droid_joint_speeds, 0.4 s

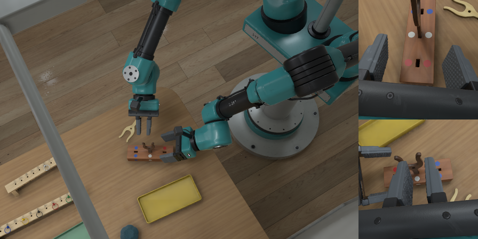R joints -4 49 80 64 23 74, 784 -92 142, 59 61 -53, 74 -68 3, 20. L joints -16 57 102 -15 -36 151, 756 -20 67, 74 -54 -40, -65 -72 -24, 74. Camera 984 331 1315, -25 -30 -92, -75 66 -1

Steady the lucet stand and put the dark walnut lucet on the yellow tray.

[0.00, 0.17, -0.14, 0.07, -0.01, -0.07, 0.79, 0.03, 0.11, -0.05, -0.02, -0.06, -0.01, 0.64]
